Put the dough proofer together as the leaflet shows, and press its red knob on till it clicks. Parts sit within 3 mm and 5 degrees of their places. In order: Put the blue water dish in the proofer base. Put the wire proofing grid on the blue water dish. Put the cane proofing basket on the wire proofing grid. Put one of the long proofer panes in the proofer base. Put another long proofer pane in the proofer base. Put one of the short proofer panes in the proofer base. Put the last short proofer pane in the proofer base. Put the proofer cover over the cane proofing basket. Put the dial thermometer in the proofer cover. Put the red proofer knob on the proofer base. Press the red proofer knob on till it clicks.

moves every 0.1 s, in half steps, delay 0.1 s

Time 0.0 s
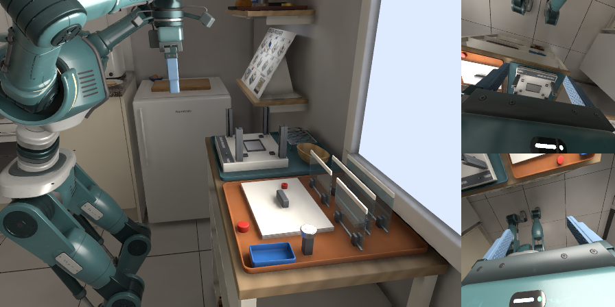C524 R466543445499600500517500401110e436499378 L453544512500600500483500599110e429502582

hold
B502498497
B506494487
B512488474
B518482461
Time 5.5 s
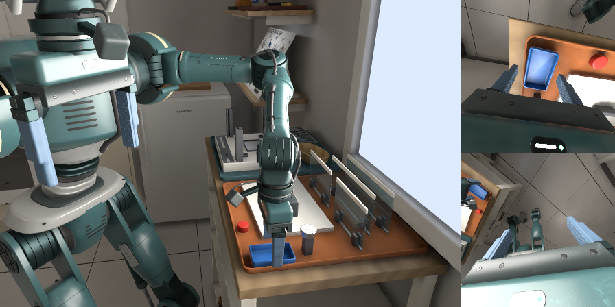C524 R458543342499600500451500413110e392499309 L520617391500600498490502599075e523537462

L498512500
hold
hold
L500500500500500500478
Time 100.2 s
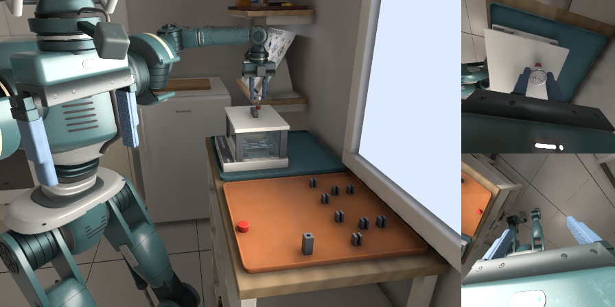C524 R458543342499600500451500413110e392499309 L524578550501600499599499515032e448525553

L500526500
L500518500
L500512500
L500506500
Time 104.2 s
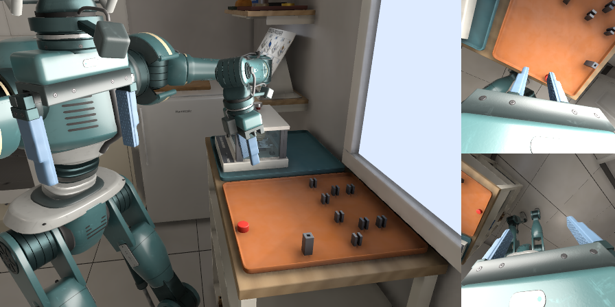C524 R458543342499600500451500413110e392498309 L509586435520598507538499408038e520543502

L467568429500528496500e514522414
L483588445500522496500e505546441
L499594468498514498500e497544472
L509586485498508500500e493542495
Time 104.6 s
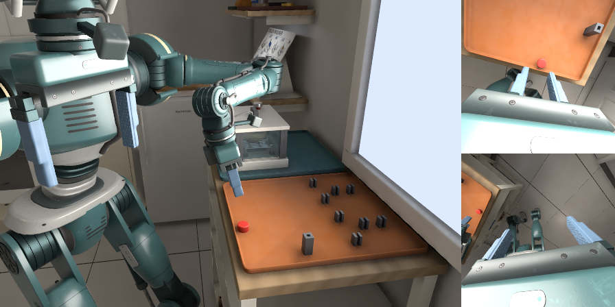C524 R458543342499600500451500413110e392499309 L502600420524597504519500402038e524546484

L512562497e495528507
L508538501e497516508
L504518502e499508506
hold
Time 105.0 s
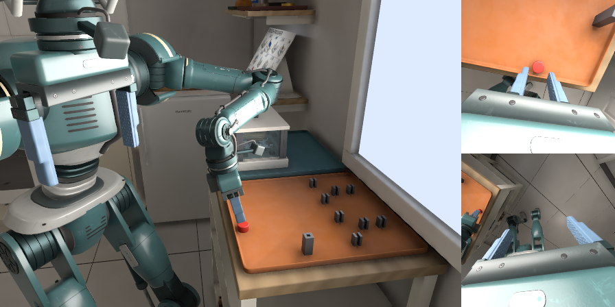C524 R458543342499600500451500413110e392499309 L504613418524597503515499401038e523552483

hold
hold
L500500500
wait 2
L502510500502500500500
L504520502
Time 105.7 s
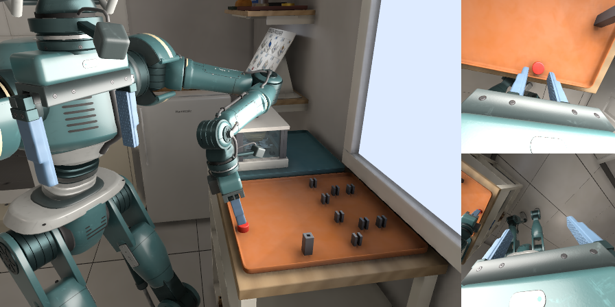C524 R458543342499600500451500413110e392499309 L504614418524597503515499401038e523552484

L506526501
L506526501
L506524501
L506520501
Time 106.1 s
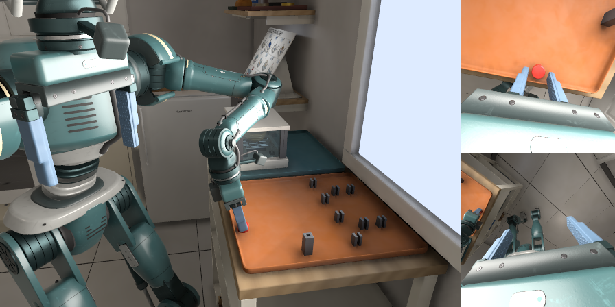C524 R458543342499600500451500413110e392499309 L505619418524597503515500401038e522554484

L504512500
hold
hold
L500500500500500500480
hold
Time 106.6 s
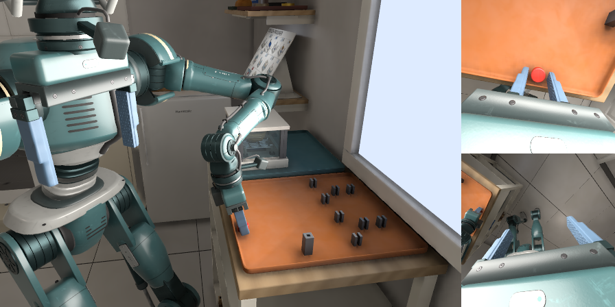C524 R458543342499600500451500413110e392499309 L506622418524597503515500401038e522556484

hold
hold
hold
hold
L500484500
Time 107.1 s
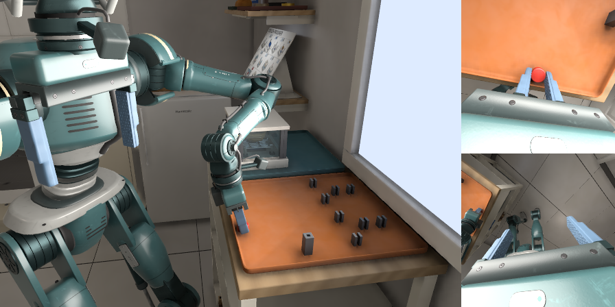C524 R458543342499600500451500413110e392499309 L506622418524597503515500401027e522556484

L500468500
L498450500
L500440500
L500448500
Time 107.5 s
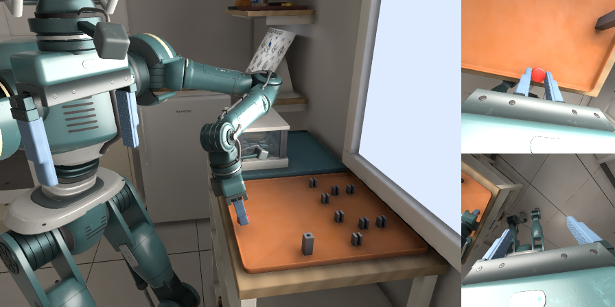C524 R458543342499600500451500413110e392499309 L506614418524597503515499401027e523553484

L502466500
L500484500
hold
hold
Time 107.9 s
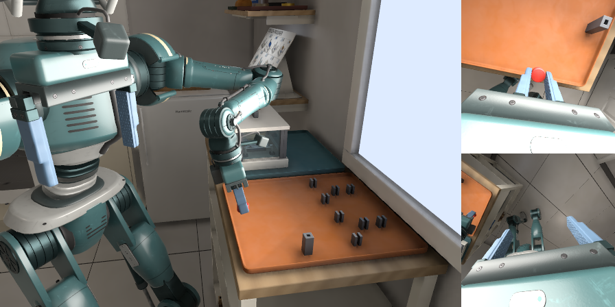C524 R458543342499600500451500413110e392499309 L506608418524597503515500401027e523549485

hold
B499498504
B497492515
B493484532
B490476547
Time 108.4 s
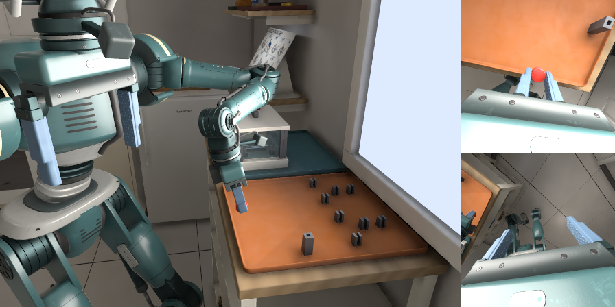C524 R459543342499600500454500411110e393499308 L505608420524597504518500402027e521549486

B489470557
L500500500 B488467562
B488468561
B489471556
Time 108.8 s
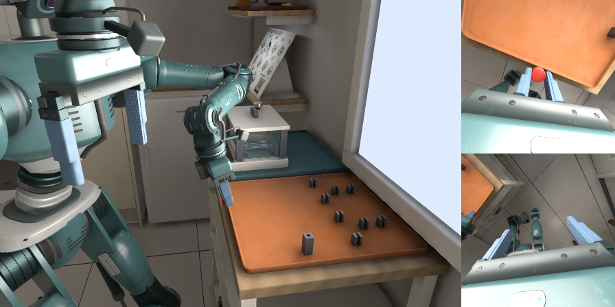C524 R463543343499600500469500405110e403499299 L495608427523597508534500406027e503549494

B491477546
B494485531
B497493514
hold
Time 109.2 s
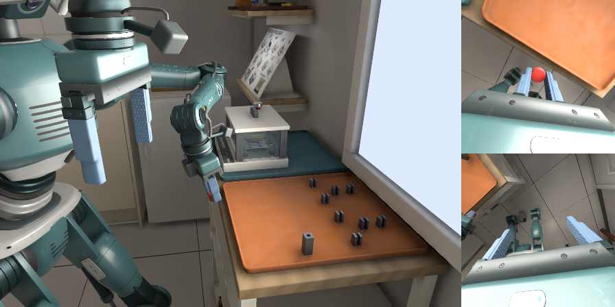C524 R466543344499600500480500402110e413499293 L488608431522597511545500411027e485549500

hold
hold
hold
hold
L499492512500502500500
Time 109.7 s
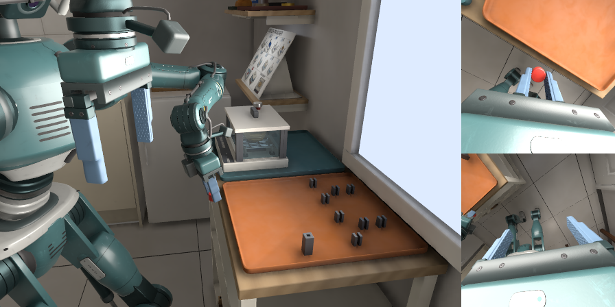C524 R466543344499600500480500402110e413499293 L488608431522597511545500411027e485549500

L499486530500504500500
L500484560500506500500
L498488587500508500500
L497490603500512500500
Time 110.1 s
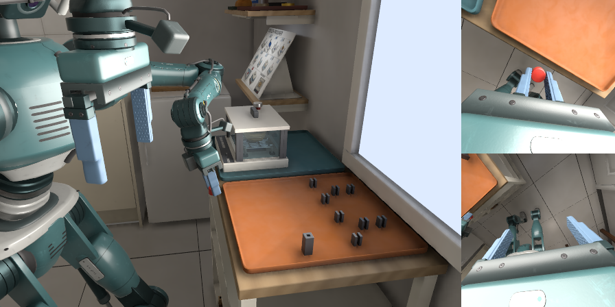C524 R466543344499600500480500402110e413499293 L488606438522597510542500409027e481547507

L498494609500512500500
L498496611500512500500
L498498609500512500500
L498500611502512500500
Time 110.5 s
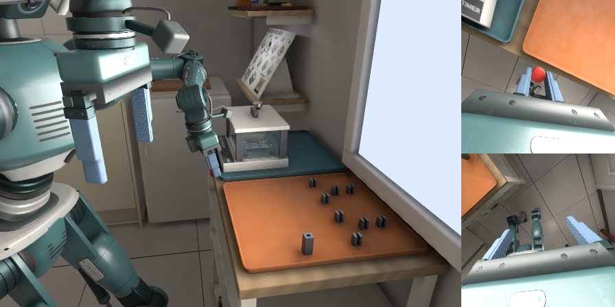C524 R466543344499600500480500402110e413499293 L488604460523597508535499406027e463543529

L498500611502512500500
L498500611500512500500
L498502611500512500500
L496504609500514500500
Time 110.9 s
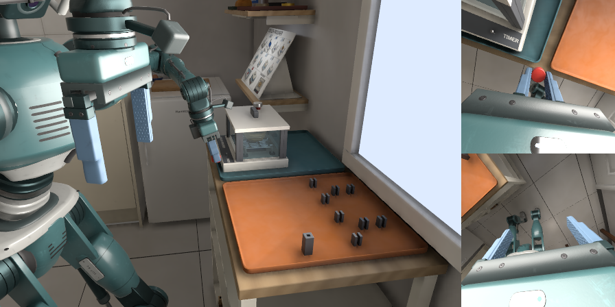C524 R466543344499600500480500402110e413499293 L488604483524597506526499403027e436539543

L497506603502512500500e405486513
L498508589502510500500e426494505
L500512568500508500500
L500514540
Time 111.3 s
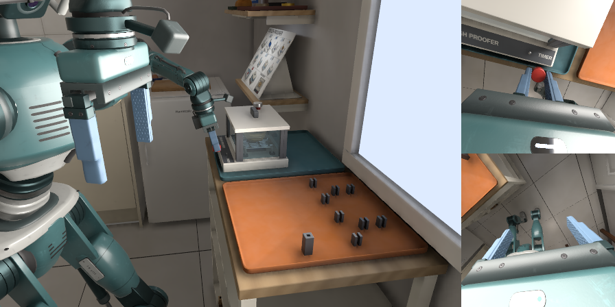C524 R466543344499600500480500402110e413499293 L487605504525597504518500402027e416535546

L498516518502502500500
hold
L500504502
L502500500
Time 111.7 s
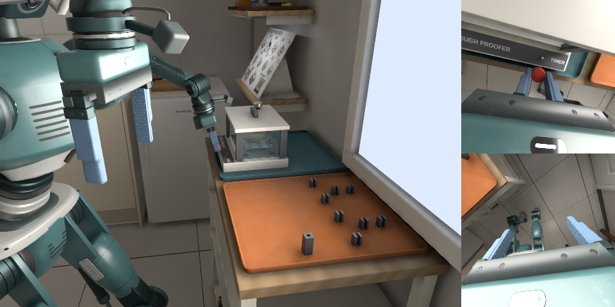C524 R466543344499600500480500402110e413499292 L487608510525597504516500401027e412535546

hold
hold
L500500500498500500500
hold
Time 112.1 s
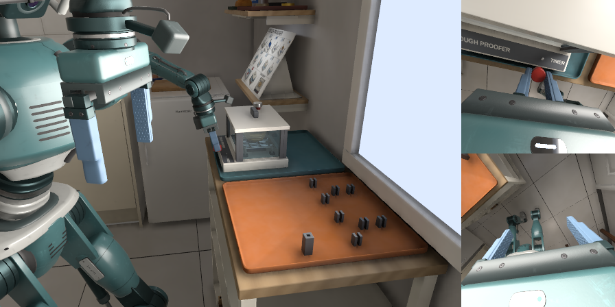C524 R466543344499600500480500402110e413499293 L487608510525597504516500401027e413535546

hold
L510500499
L520500500
L530502501500502500500
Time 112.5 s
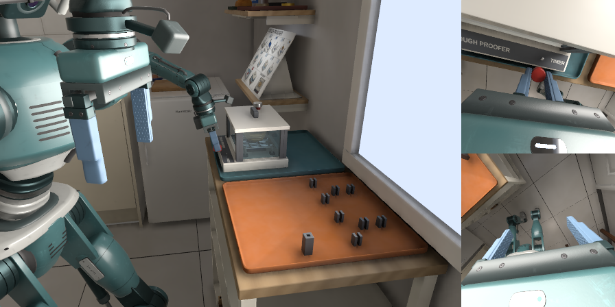C524 R466543344499600500480500402110e413499293 L488608510525597503516499401027e413535546

L534504503
L526506500
L516508501
L506506501
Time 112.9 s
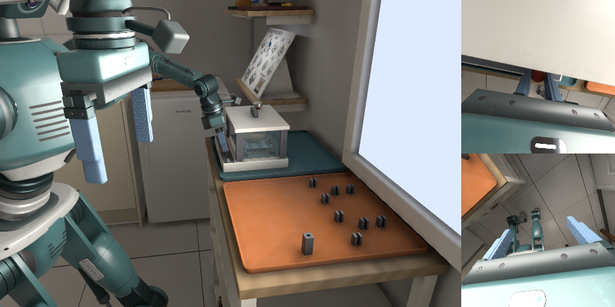C524 R466543344499600500480500402110e413499293 L494609510525597503515499401027e419536546

hold
hold
hold
L500506500
L498510500
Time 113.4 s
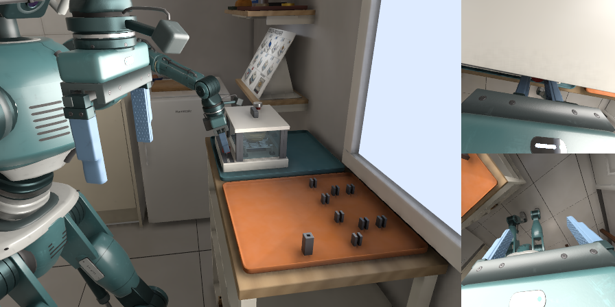C524 R466543344499600500480500402110e413499293 L495609510525597503515499401027e420536546

L498512500
L500512500
L502512500
L500512500
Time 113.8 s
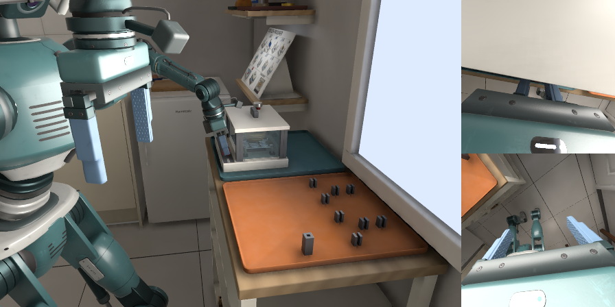C524 R466543344499600500480500402110e413499293 L495612510525597503515499401027e420536546

L500510500
hold
L500500500
hold
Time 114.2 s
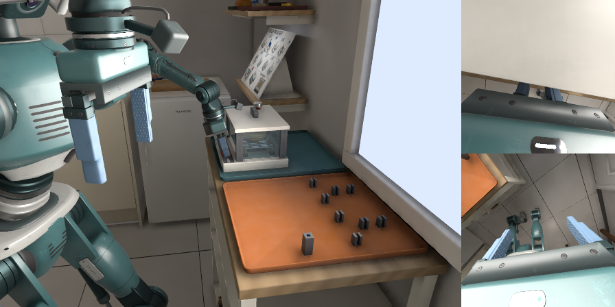C524 R466543344499600500480500402110e413499293 L495613510525597503515499401027e421536546

hold
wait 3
L500500500500500500511
hold
hold
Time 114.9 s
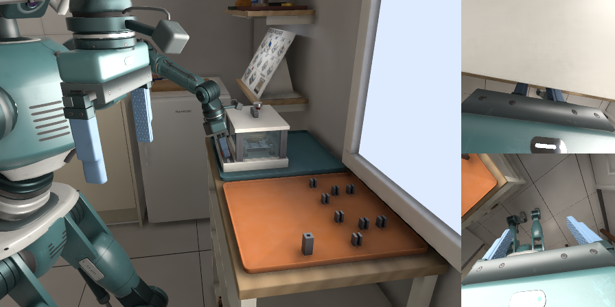C524 R466543344499600500480500402110e413499293 L495613510525597503515499401035e421536546

hold
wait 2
L500488500
L500478500
L500474500
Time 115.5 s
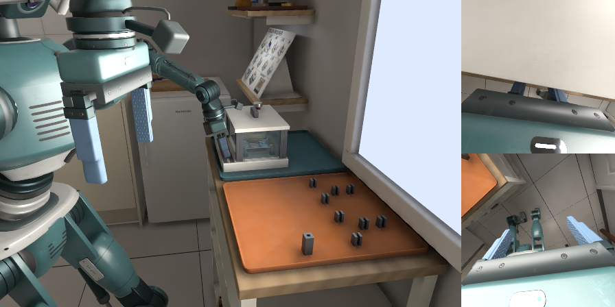C524 R466543344499600500480500402110e413499293 L495612510525597503515499401038e421536546

L502478500500500500469
L504490500502500498500
L508500501501500494500
L510504501501500494500
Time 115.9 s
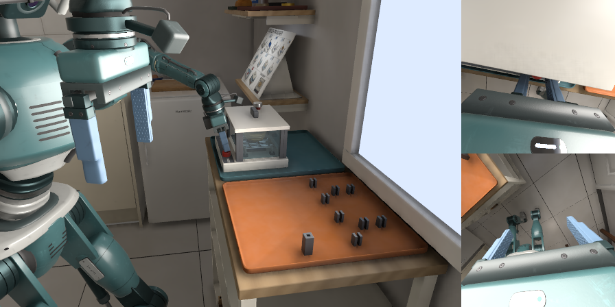C524 R466543344499600500480500402110e413499293 L495608510526597504515500401026e420536546

L508504501501500494500
L506502501
L502502500
L500506500
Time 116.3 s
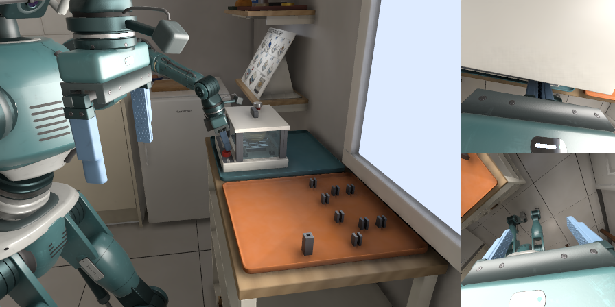C524 R466543344499600500480500402110e413499293 L497609510529595504515500401003e420536546

L498512500
L498516500
L498520500
L496526500
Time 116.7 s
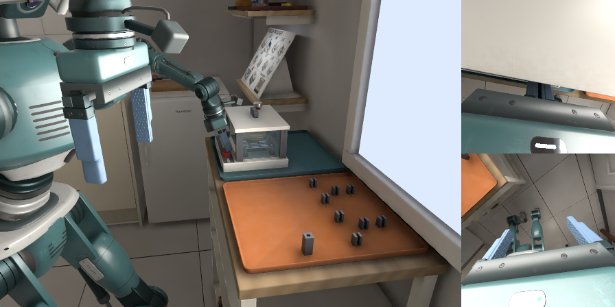C524 R466543344499600500480500402110e413499293 L497610510530595504515500401003e420535546

L496530502
L494530501
hold
hold
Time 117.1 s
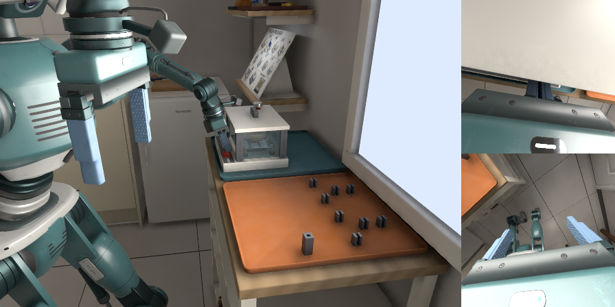C524 R466543344499600500480500402110e413499292 L497610510531595505515500401003e420535546

L498516500
L498500500498500504540
L500468500498500504540
L498434498500500502540
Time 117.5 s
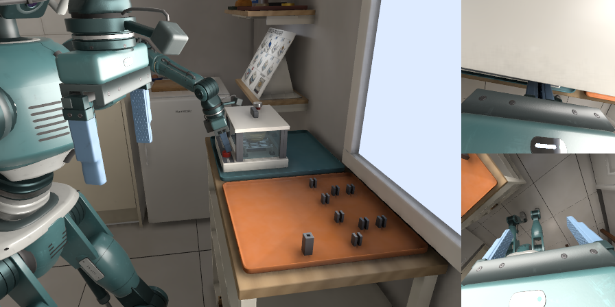C524 R466544344499600500480500402110e413499292 L497610510530595504515500401009e420535546

L480418496500500500532
L461426494e452502500
L449446493
L445464493
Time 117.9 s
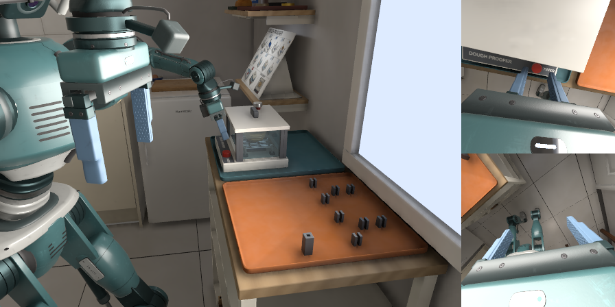C524 R466543344499600500480500402110e413499293 L493596509530595504515500401045e413535546

L455480494
L471488495
hold
hold
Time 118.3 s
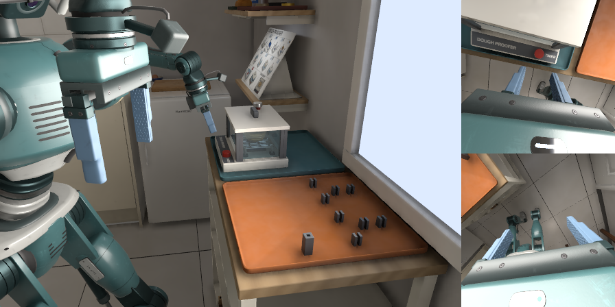C524 R466543344499600500480500402110e413499293 L484590508530595504515500401050e404534546

hold
hold
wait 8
L498500500
hold
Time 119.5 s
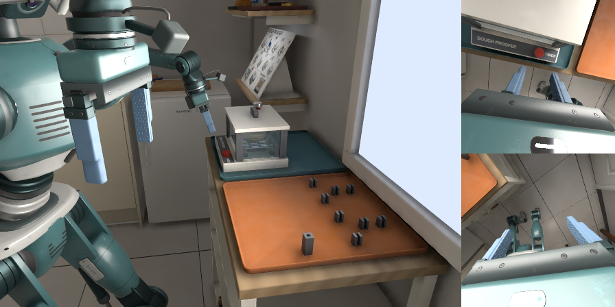C524 R466543344499600500480500402110e413499293 L483590508529595504515500401050e404534546

hold
hold
hold
hold
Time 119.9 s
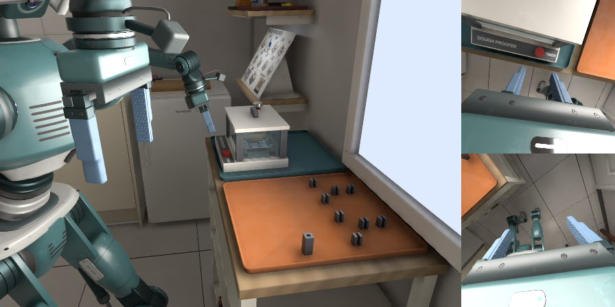C524 R466543344499600500480500402110e413499293 L483590508529595504515500401050e403534546

done
